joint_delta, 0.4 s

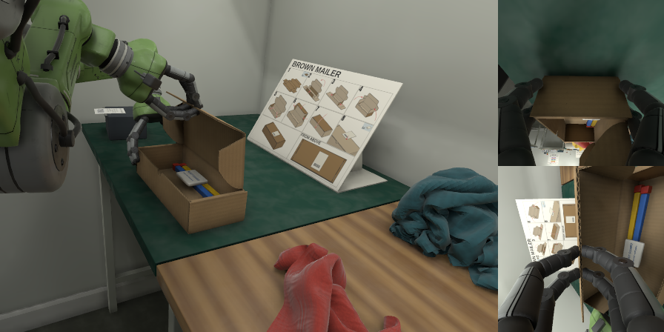R joints -54 -35 58 88 94 104 30, 461 -13 203, 82 -24 -52, -50 16 -85, 0, tips 18 -7 145, 18 6 146, -18 6 146, -18 -6 146. L joints 8 3 45 44 75 -131 -153, 503 139 40, -15 -48 -87, 96 -29 0, 104, tips 19 60 146, 18 -60 147, -18 -64 146, -18 65 146. Torso joints 750. Base. Camera -13 -538 371, 73 57 -38, 64 -76 9

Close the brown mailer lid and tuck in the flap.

R500500491495503494507500t500523487i500466476m500466475r500534477 L501498501502502499498501t500500500i500499500m500530501r500464501 B500500500
